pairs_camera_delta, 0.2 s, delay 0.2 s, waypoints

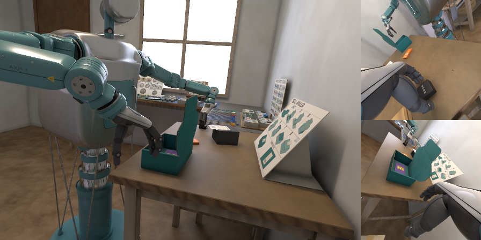R -112 90 525, -4 96 27, 79 -13 60, 83, tips 15 -2 125, 21 96 125, 4 97 126. L 147 27 1324, -8 97 23, 35 -19 92, 60, tips 14 -9 124, 21 -84 126, 4 -84 125. Base. Camera 1152, 8 -97 -23

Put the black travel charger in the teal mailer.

R: position x=+0 y=+0 z=+0 rotation rx=-0.3 ry=-0.6 rz=+0.0 grip=+1 thumb thumb_x=+0 thumb_y=+0 thumb_z=+0 middle middle_x=+0 middle_y=+1 middle_z=+0 | L: position x=-1 y=+10 z=+2 rotation rx=+0.0 ry=-0.2 rz=+0.2 grip=+1 thumb thumb_x=+0 thumb_y=+0 thumb_z=+0 index index_x=+0 index_y=+0 index_z=+0 middle middle_x=+0 middle_y=+0 middle_z=+0 | base forward=+0 left=+0 turn_left=-0.1
